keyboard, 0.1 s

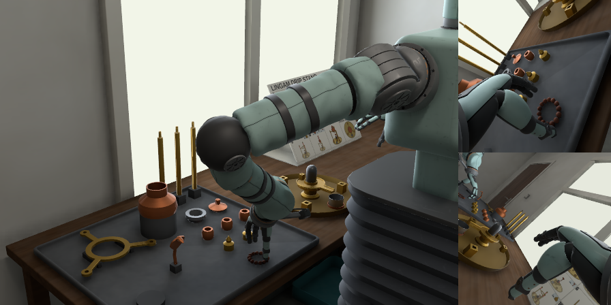R 449 548 1572, -62 78 -12, -77 -63 -14, 81, tips 13 -10 103, 20 89 104, 5 90 105. L 72 657 1079, 0 100 0, 35 0 -94, 66, tips 12 0 105, 20 -79 105, 5 -78 106. Base. Camera 698, 0 36 93, 100 0 0

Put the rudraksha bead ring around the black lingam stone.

L> f7 x1
